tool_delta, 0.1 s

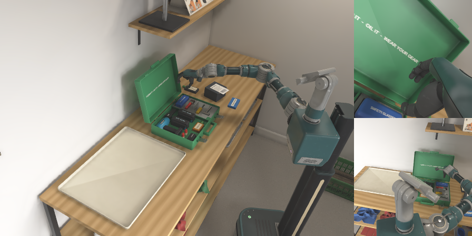R 117 1092 1711, -30 94 16, -82 -34 46, 50, tips 15 14 124, 23 80 126, 7 80 126, -10 40 66, -21 39 59. Base. Camera 1284, 4 62 78, 100 -7 0

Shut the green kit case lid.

R498539444480500500501t500499500i500500500m500500500r500500500l499500500 B500500500
